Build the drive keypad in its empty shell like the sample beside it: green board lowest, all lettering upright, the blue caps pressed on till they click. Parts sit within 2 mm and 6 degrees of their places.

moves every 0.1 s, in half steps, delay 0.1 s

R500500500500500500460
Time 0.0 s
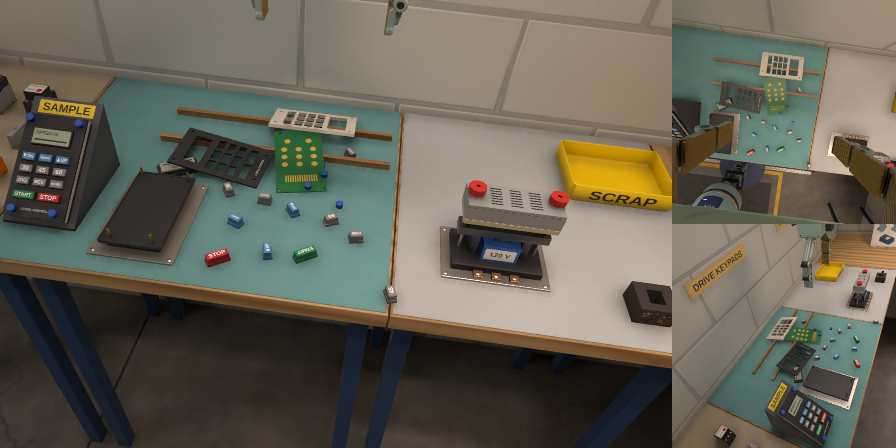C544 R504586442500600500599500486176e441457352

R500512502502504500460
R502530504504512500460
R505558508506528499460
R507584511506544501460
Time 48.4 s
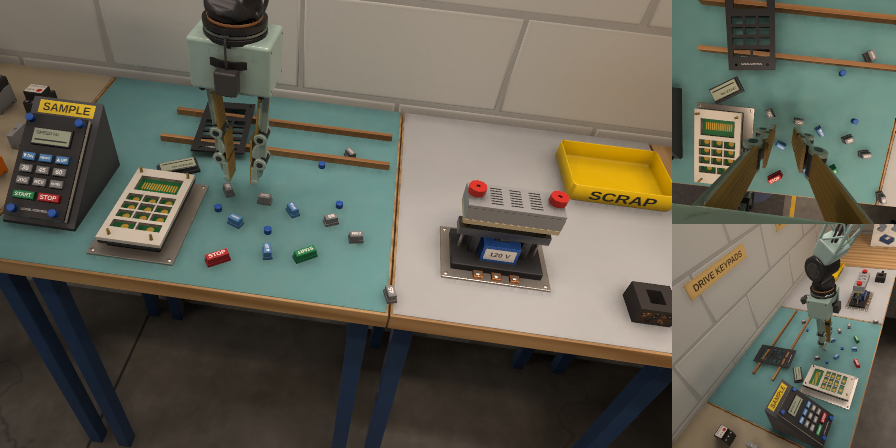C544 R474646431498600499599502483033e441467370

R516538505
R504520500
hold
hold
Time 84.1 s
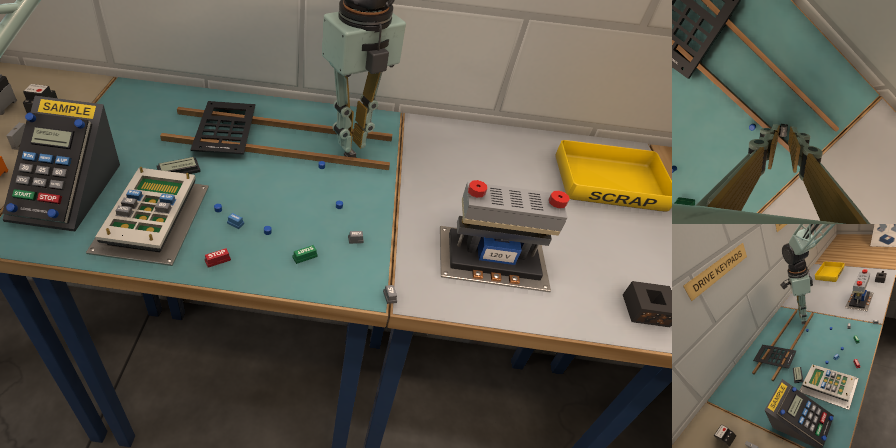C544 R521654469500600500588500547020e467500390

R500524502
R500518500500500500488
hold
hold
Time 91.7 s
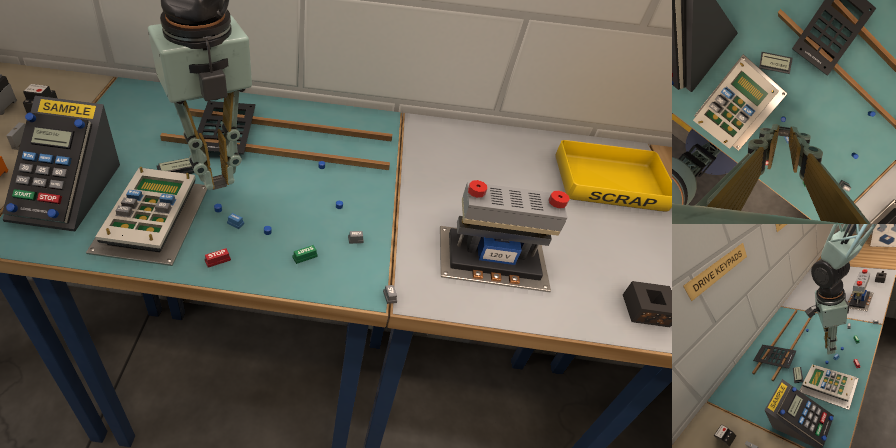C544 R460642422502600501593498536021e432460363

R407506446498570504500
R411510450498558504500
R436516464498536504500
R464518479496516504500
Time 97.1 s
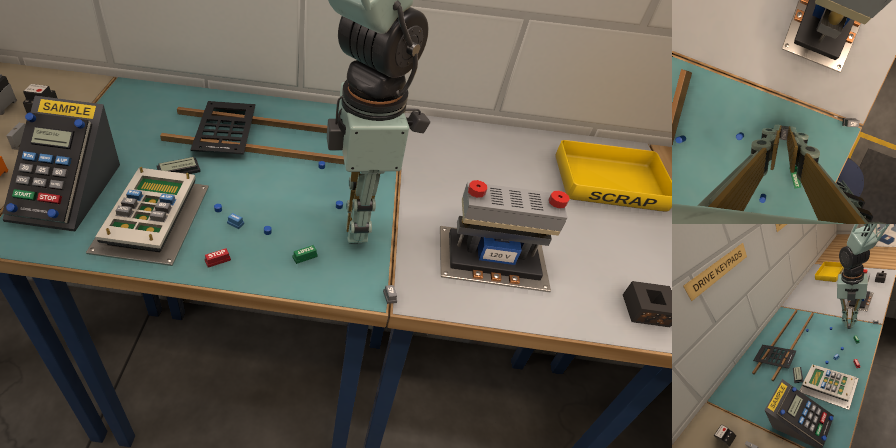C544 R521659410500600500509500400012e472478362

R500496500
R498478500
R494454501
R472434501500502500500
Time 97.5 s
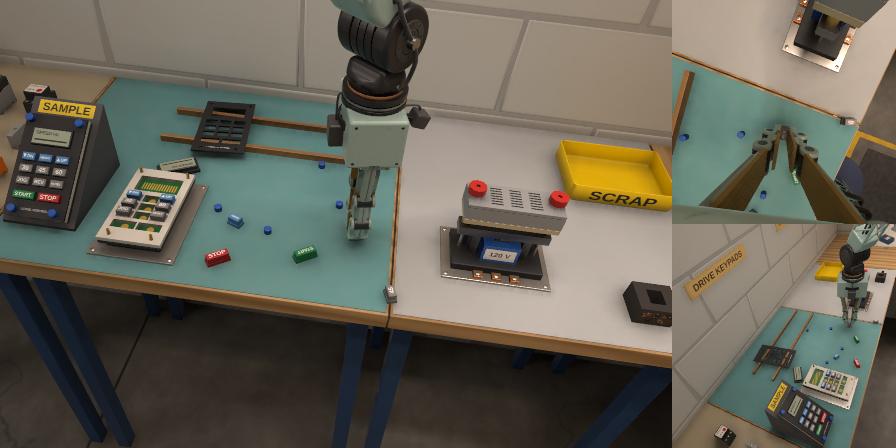C544 R521655410500600500509500400012e471477361

R444428501500504500500
R412448500498506500500
R388474502498508502500
R376492503498508504500
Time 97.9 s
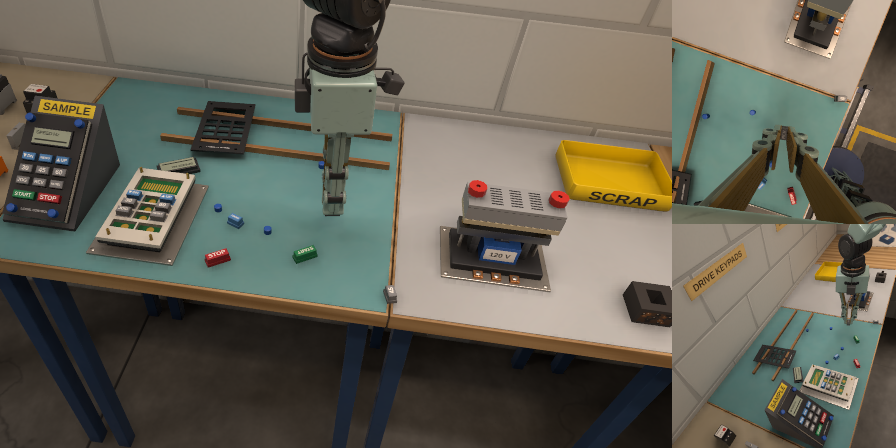C544 R510643410501600501506501400012e459466355

R374498501498510504500
R374502501498510504500
R374502501498510504500
R375500499500510504500
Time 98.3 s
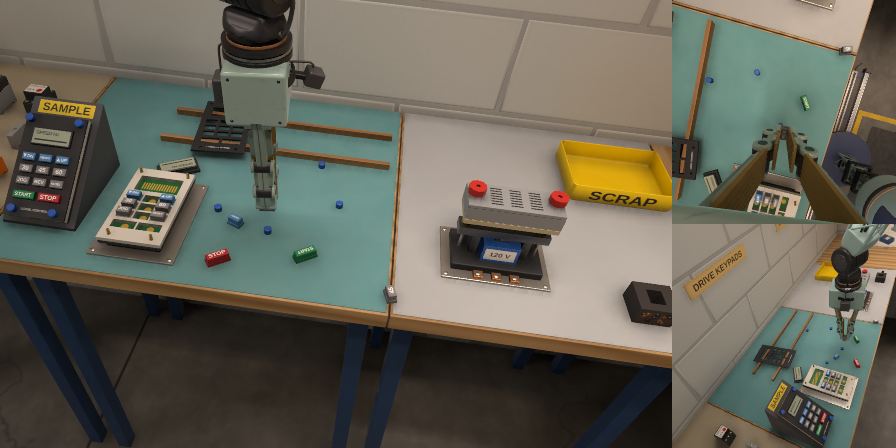C544 R483642411502600500498500400012e444460357

R373502499501510506500
R374502501501510506500
R376502501499508506500
R380504501499506506500
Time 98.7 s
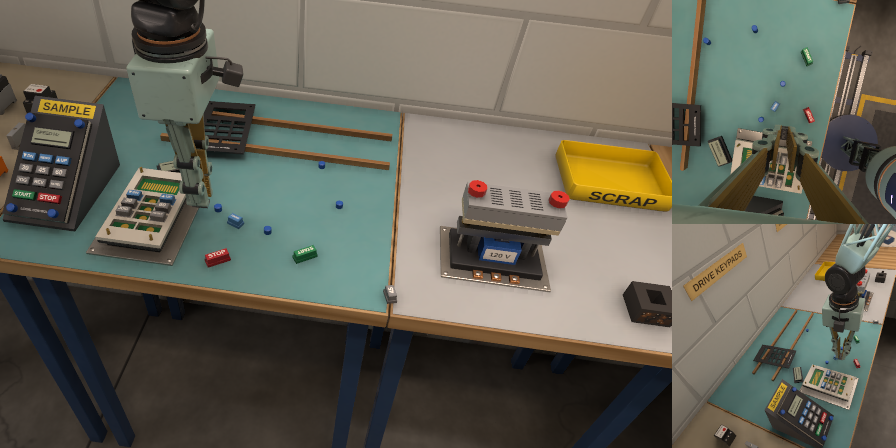C544 R453642411503600500490501401012e428455358

R390510502499506506500
R418516499
R450522500501502506500
R478516500
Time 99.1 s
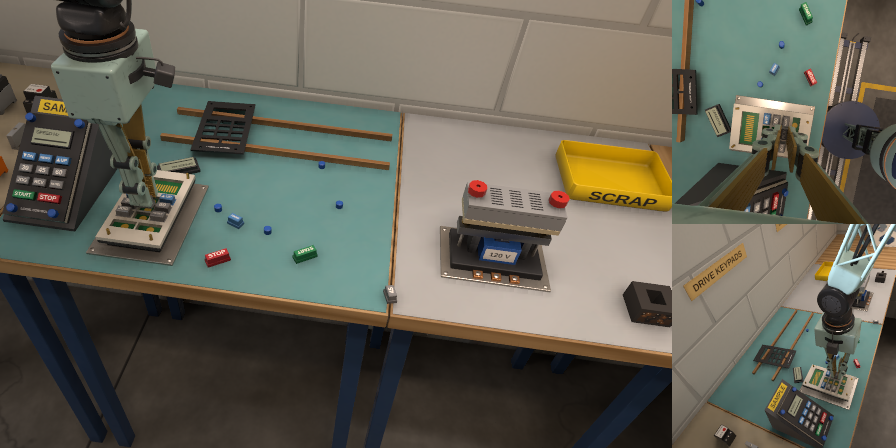C544 R433644411502600500487500401012e416454360

hold
hold
hold
R500516500
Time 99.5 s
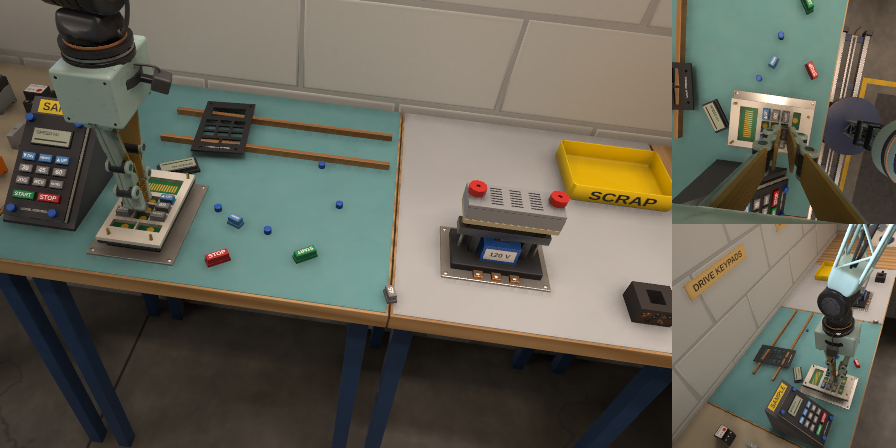C544 R431646411500600500486500401012e416455362

R500528500
R500532502
R500522500
R500512500
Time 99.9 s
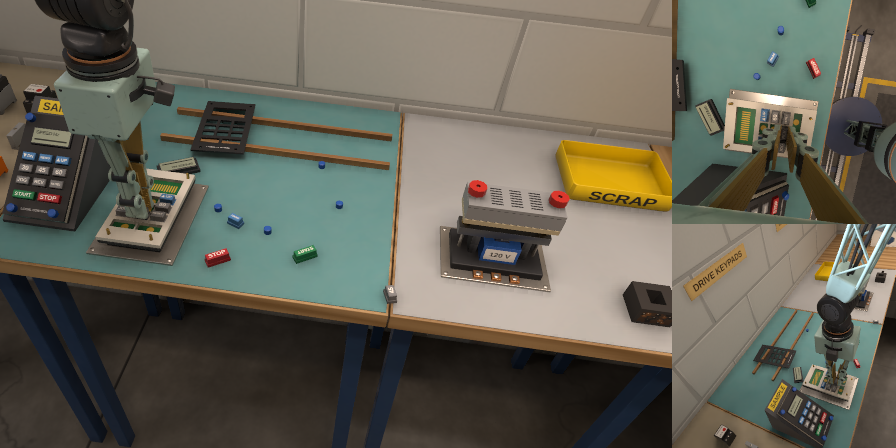C544 R431651412500600500486500401012e417458366

hold
hold
R500502500500500500510
R500502500500500500506
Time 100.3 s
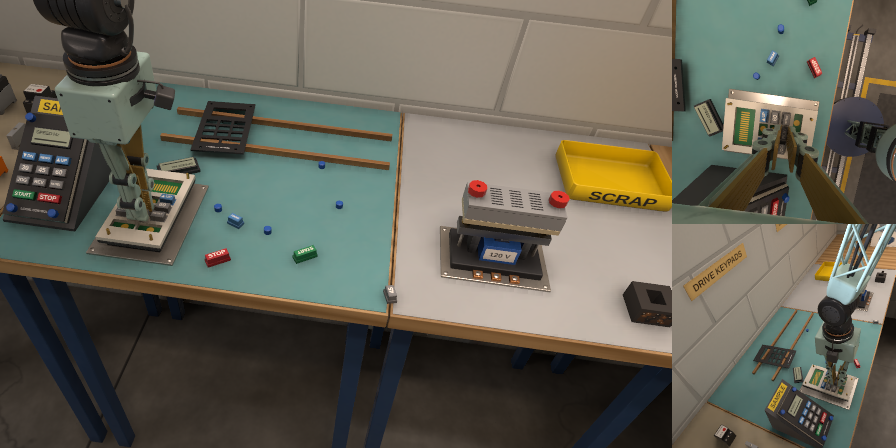C544 R431652412500600500486500401012e418459367

hold
hold
R500490500
R500470500
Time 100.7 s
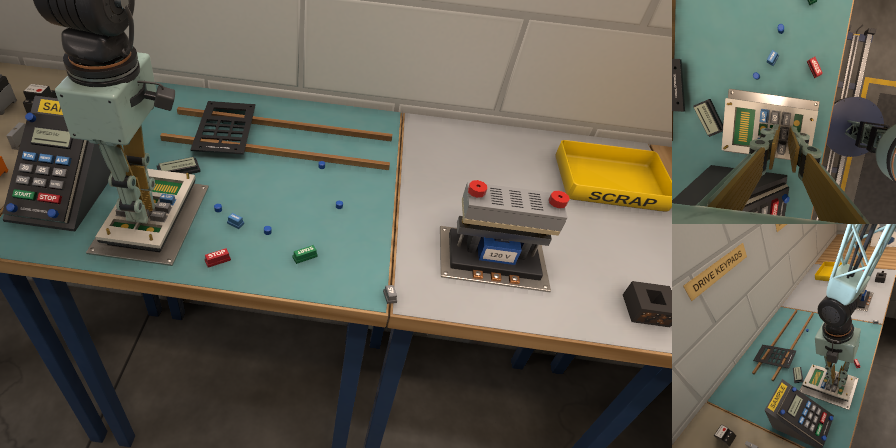C544 R431652411500600500486500401018e418459367

R516460497500504500529
R544464494500512500500
R575478489500522500500
R601488483500534500500
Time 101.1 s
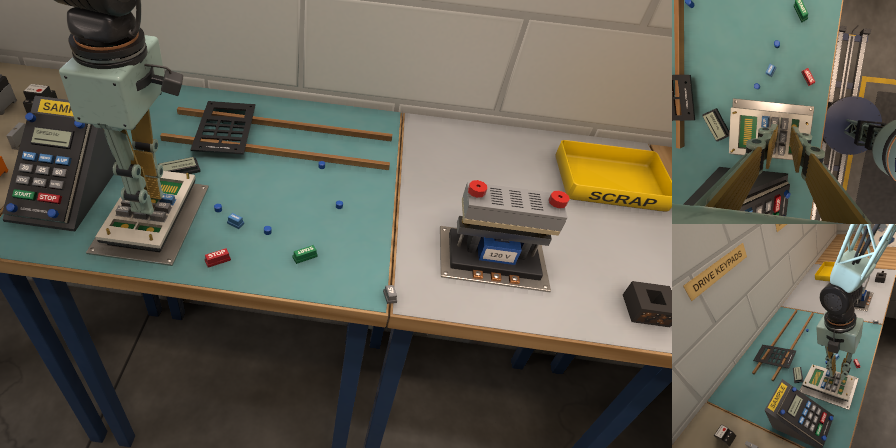C544 R437645411500600500480500402033e418455361

R615496480498544500500
R619500481498550498500
R617502482498554496500
R619500479500556496500
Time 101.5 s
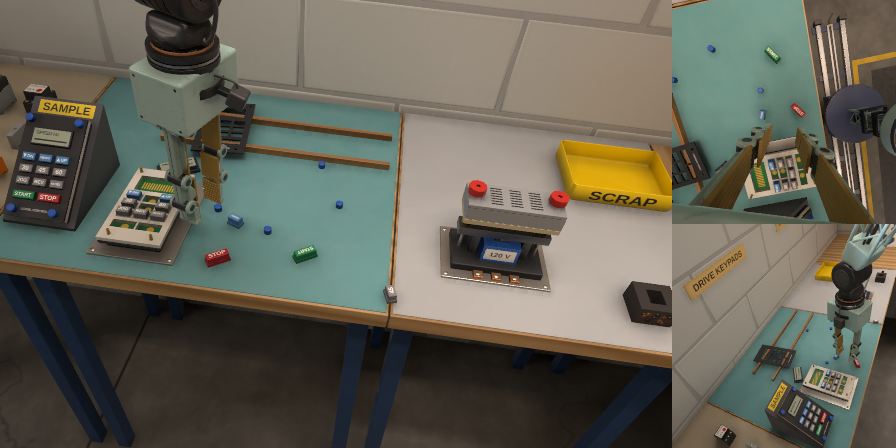C544 R461644407498600500449499414047e432456356

R619502479500554496500
R619504479497552494500
R609516484497546494500
R597534485497538494500
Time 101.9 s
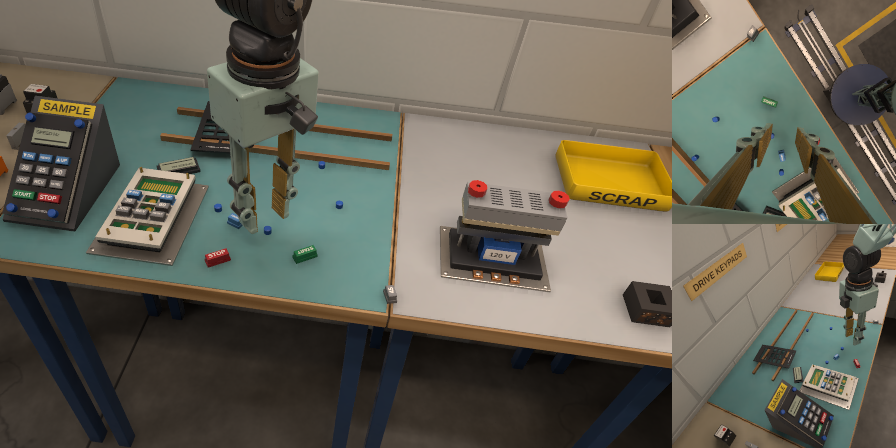C544 R483644403498600501423499437047e447459353

R573546487499528494500
R539546492500516496500
R514532497500508496500
R502516500
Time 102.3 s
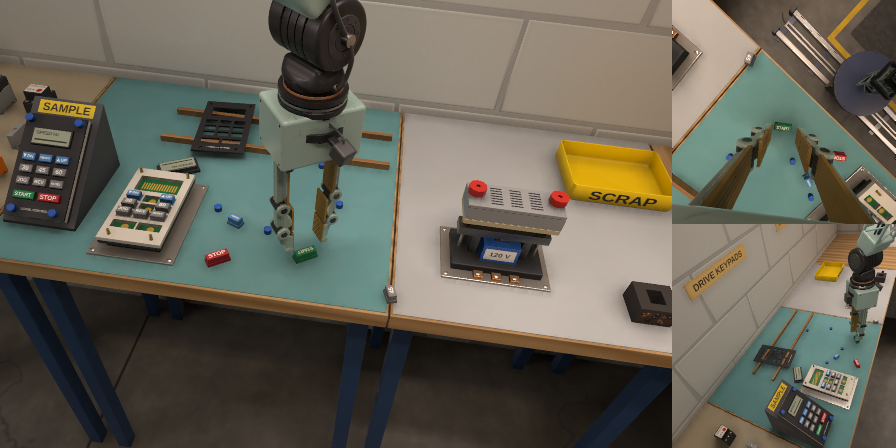C544 R499652400498600500411498455047e459466355

hold
R500500500
hold
R500506500
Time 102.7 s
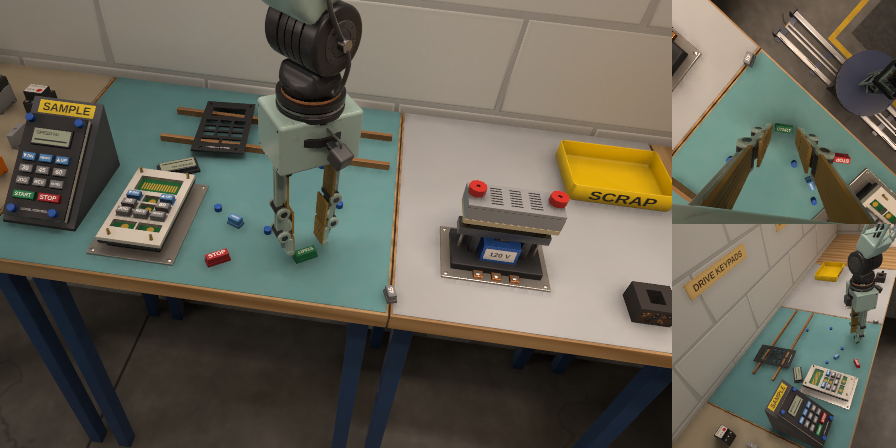C544 R499654400499600500410499456047e460467356

R500516500
R500522500
R500522500
R500514500500500498483
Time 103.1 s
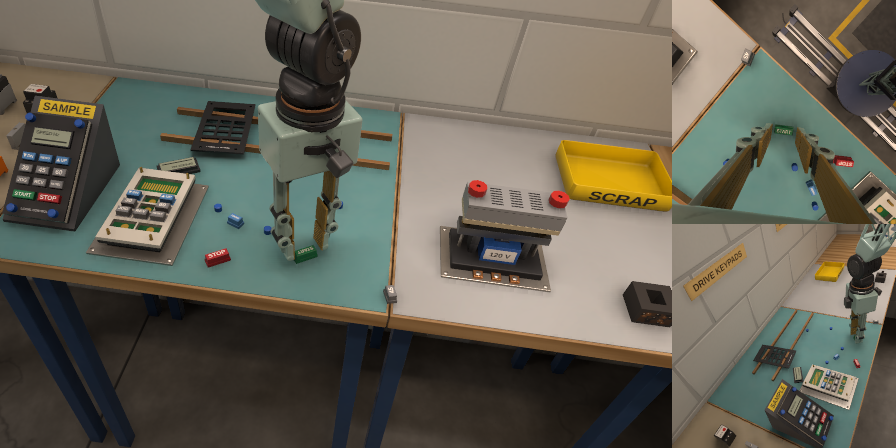C544 R499657400499600500410499456047e461469358

R500506500
hold
hold
hold
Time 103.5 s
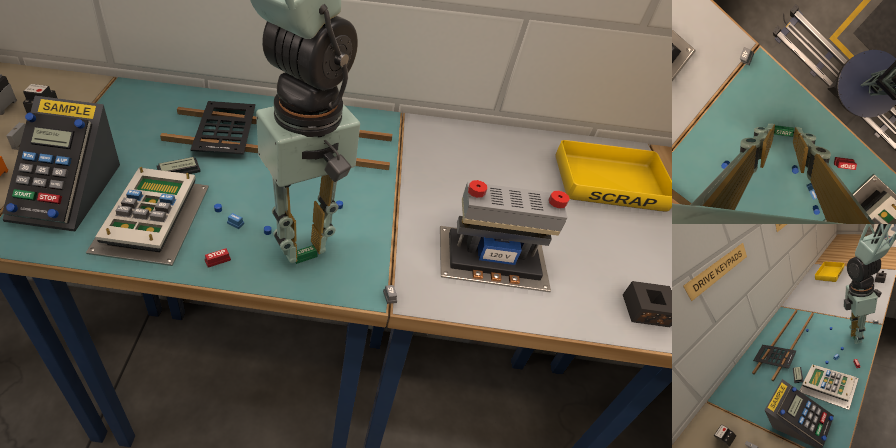C544 R499658400500600500410500456038e462470359

hold
R500488500
R498466500500498500494
R484442501500480500500
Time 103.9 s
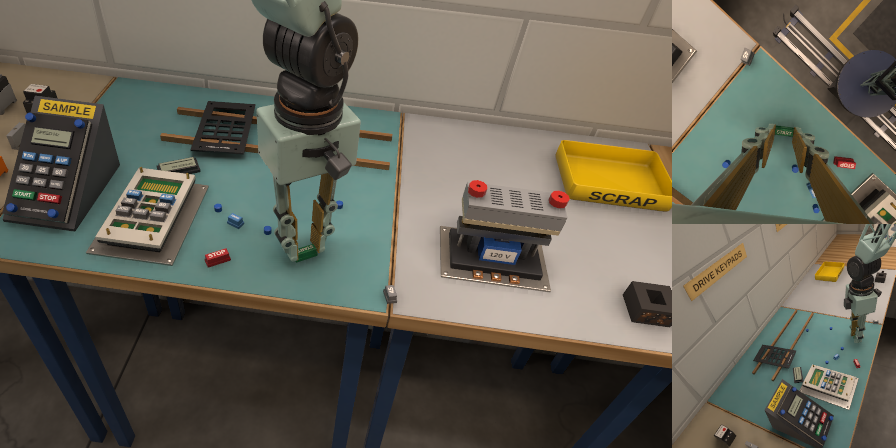C544 R499658400500600500410500456035e461469358

R460428504500454502500
R436436504498432502500
R420458505498420500500
R414484508498416502500
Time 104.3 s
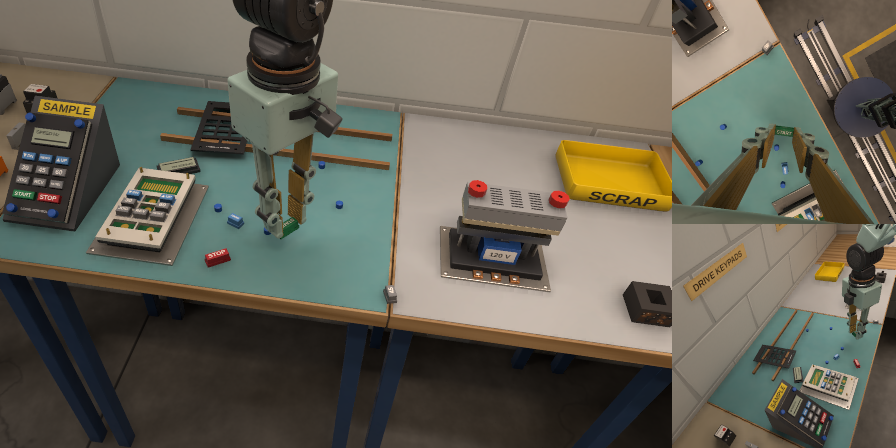C544 R489643401501600500434501425035e450460352

R416496505498416504500
R422500505500416504500
R424500507500414504500
R426502505500416504500
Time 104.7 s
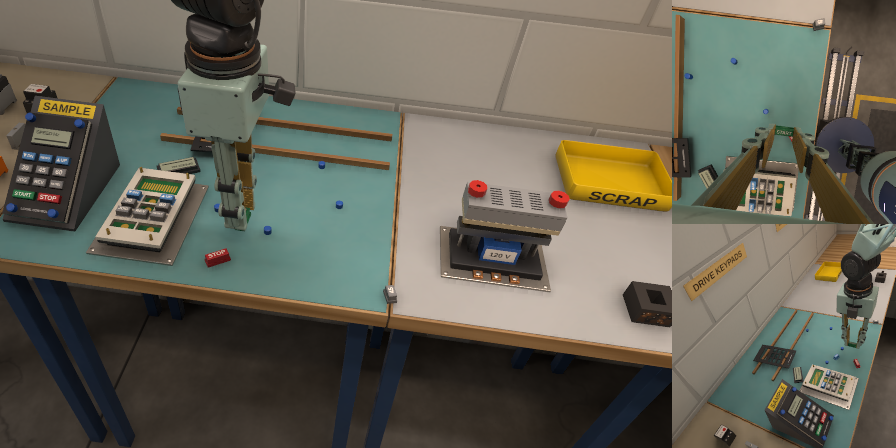C544 R472642402502600500492500400035e439456352

R426502505498416504500
R424500505498416504500
R422500507500414504500
R420502507500414504500
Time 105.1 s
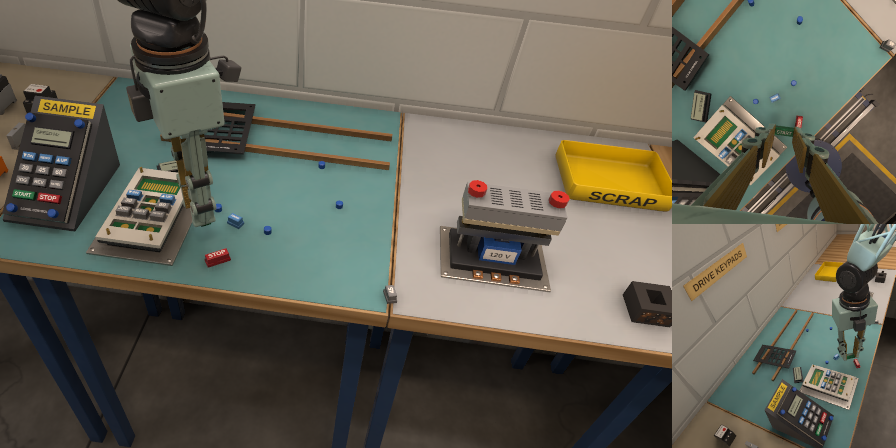C544 R455642403501600500553499415035e430454353

R416502505500416504500
R408504506500418502500
R400506507500422502500
R410512506498438504500
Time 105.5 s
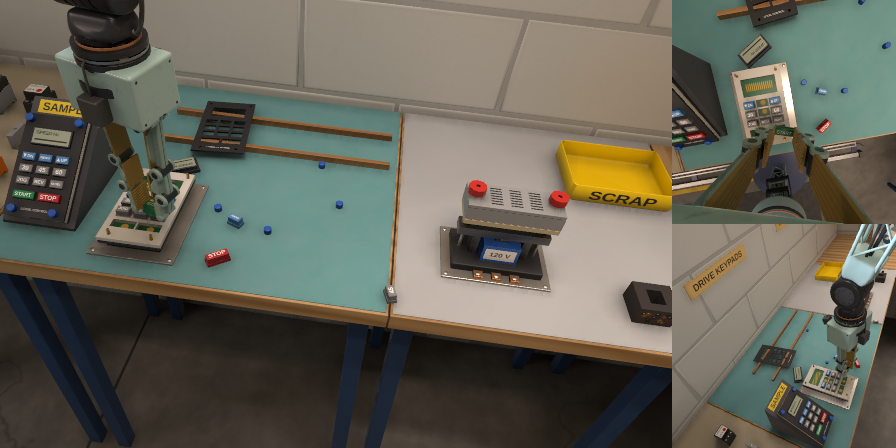C544 R437642405502600500593498463035e419452355

R438518506498464504500
R466518503501484506500
hold
hold
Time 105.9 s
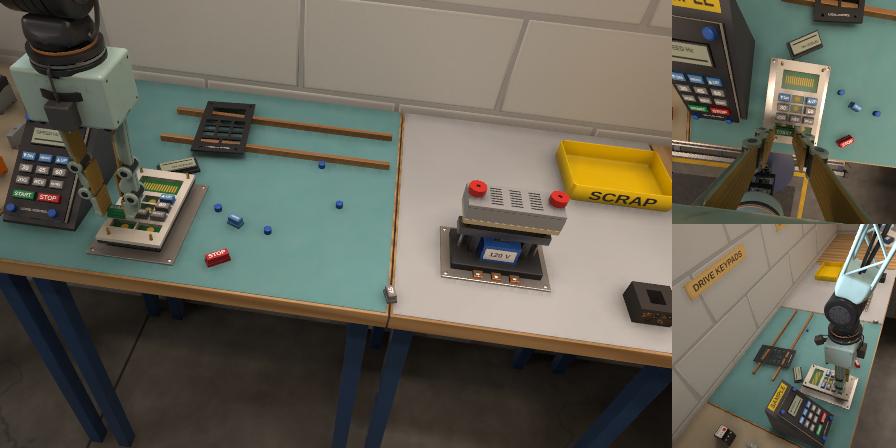C544 R425645406501600500599499487035e412453359

hold
hold
R500516500
R500530500
